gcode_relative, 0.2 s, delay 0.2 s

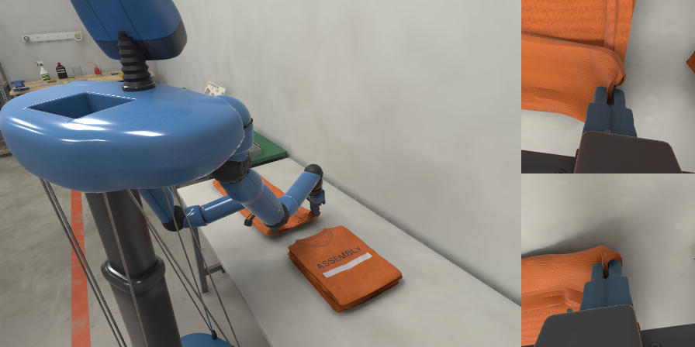R 649 -217 60, 16 1 -99, -50 -86 -9, 4. L 457 -112 61, 34 -11 -93, -50 -86 -8, 4. Base. Camera -480 -687 902, 74 49 -46, 53 -84 -5

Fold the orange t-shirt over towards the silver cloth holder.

T1 G91 G1 X6.0 Y12.6 Z22.8 A-1.2 B-0.9 C0.0 S0.0
T2 G91 G1 X5.9 Y11.8 Z22.8 A-1.0 B0.6 C-0.1 S0.0
